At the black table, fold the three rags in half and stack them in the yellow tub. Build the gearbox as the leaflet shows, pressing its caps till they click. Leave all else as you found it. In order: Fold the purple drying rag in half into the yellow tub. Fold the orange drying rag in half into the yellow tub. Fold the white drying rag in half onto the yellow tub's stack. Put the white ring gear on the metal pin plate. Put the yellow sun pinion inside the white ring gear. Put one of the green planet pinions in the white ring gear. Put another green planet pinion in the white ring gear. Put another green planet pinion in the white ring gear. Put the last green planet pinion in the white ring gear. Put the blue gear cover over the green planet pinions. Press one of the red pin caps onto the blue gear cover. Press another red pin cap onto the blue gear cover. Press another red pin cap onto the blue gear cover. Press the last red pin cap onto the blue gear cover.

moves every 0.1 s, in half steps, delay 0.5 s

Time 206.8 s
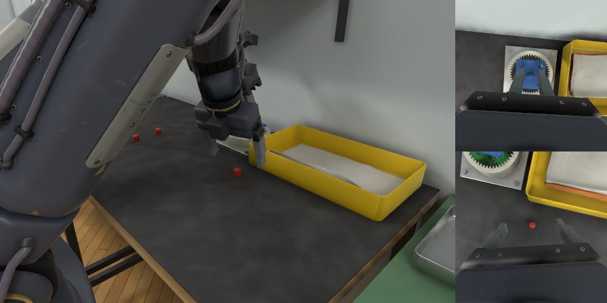C524 R502570398518593532586501449098e494483308 L511561443532591527566499425027e414501429

R498498500500500500460 L489498515
R498498500500500500460 L475498530
L462498547
L452498562
L446498569502498500500
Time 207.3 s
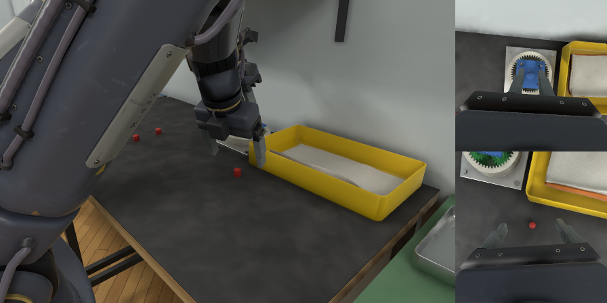C524 R502570398518593532586501449098e494483308 L511560443532591527566499425027e414500429

L445500571
R498500498500500500460 L448502568
R500502498500500498460 L448504570e459510528
R500502500500500498470 L447506572
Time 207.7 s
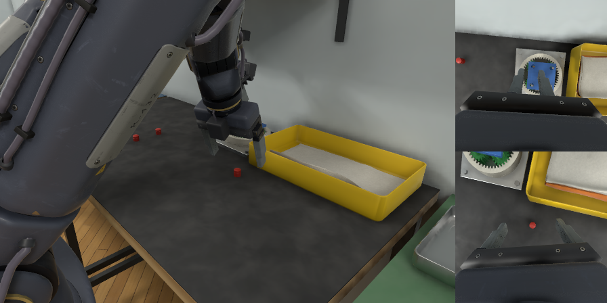C524 R502570398518593532586501449098e494483308 L505560450532591528566500425027e410499431

R500502500 L450510570
R500502500 L454512568
R500504498 L454516568
R500506498 L458528562
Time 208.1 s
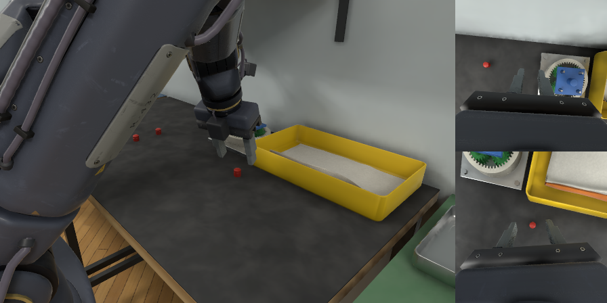C524 R502570398518593532586501449057e494483308 L495560465532590529567500426027e400498436

R500510498 L463540553
R500512500 L479544528
R500510498 L491540509
R498506498 L498524500
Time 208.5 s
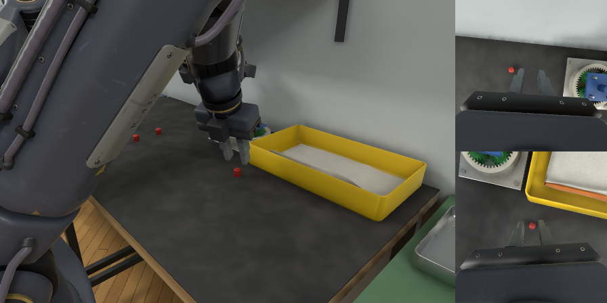C524 R502571398519593532586500449028e494483308 L484563480532590528567500425027e391500441

hold
L498498498
R500498498
hold
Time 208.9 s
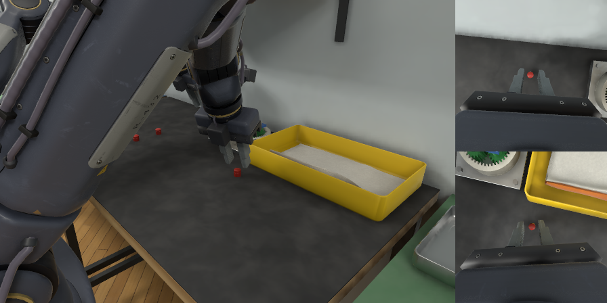C524 R503574398519593532586500449028e495484309 L478572489532591528567500425027e387505445

R500502498 L500502498
R500506498500498498500 L500506498
R500508498 L498510498
R498508500 L498510498
R498510498 L498510498
R500510498 L500508498
